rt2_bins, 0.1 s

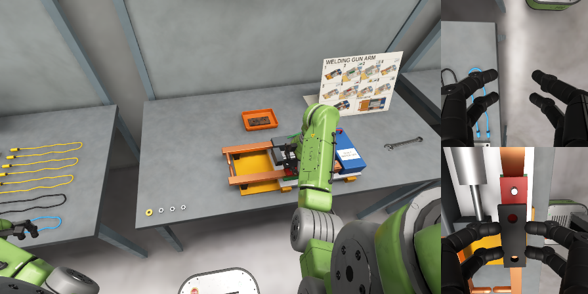R 467 -351 134, 0 1 -100, -100 -1 0, 26, tips 18 -22 130, 18 20 130, -18 20 130, -18 -22 130. L 304 532 165, 0 0 -100, -100 -1 0, 45, tips 19 31 146, 18 -31 146, -18 -31 147, -18 31 146. Base. Head -9 54. Camera 105 -11 821, 57 -9 -81, -15 -99 0

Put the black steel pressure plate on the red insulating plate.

0 128 125 122 128 128 128 231 128 128 128 128 128 128 128 128 128 128 128 128 128 128 128 128 128 128 163 128 128 128 128 128 128 128 128 128 128 128 128 128 128 128 128 128
